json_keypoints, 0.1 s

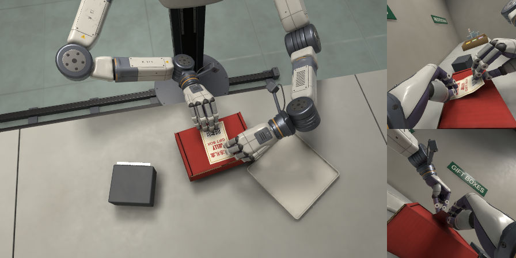R 570 -31 107, 87 13 -48, 46 16 88, 0, tips 16 42 124, 21 54 125, 5 52 126, -12 50 120, -28 50 109. L 644 3 104, -5 -52 -85, -41 79 -46, 0, tips 15 -40 124, 24 -50 125, 7 -50 125, -10 -42 60, -22 -40 54. Base. Camera 873 -140 883, -36 6 -93, 18 98 -1
{"right": {"points": [466.1, -46.3, 164.1, 565.9, -32.2, 98.2, 575.0, -29.0, 115.8], "thumb": [15.7, 42.2, 124.3], "index": [21.1, 53.7, 124.9], "middle": [4.9, 51.7, 125.6], "ring": [-12.0, 49.5, 120.5], "little": [-27.7, 50.3, 109.4]}, "left": {"points": [649.7, 65.6, 206.8, 640.2, 11.2, 99.8, 648.4, -4.6, 109.0], "thumb": [15.3, -40.3, 123.9], "index": [23.6, -50.3, 125.0], "middle": [6.5, -49.6, 124.9], "ring": [-9.8, -41.5, 60.2], "little": [-21.6, -39.9, 54.4]}, "base": [0.0, 0.0, 0.000]}

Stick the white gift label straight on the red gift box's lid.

{"right": {"points": [466.3, -46.1, 164.4, 566.1, -32.0, 98.5, 575.2, -28.8, 116.0], "thumb": [15.6, 53.3, 120.3], "index": [20.5, 46.7, 122.1], "middle": [5.0, 44.9, 122.0], "ring": [-12.0, 49.6, 120.5], "little": [-27.7, 50.2, 109.4]}, "left": {"points": [650.6, 46.8, 190.8, 641.4, -7.6, 83.8, 649.6, -23.4, 93.0], "thumb": [15.4, -43.0, 123.3], "index": [23.3, -49.2, 124.5], "middle": [6.4, -48.3, 124.3], "ring": [-10.0, -41.0, 59.5], "little": [-20.4, -40.5, 54.6]}}
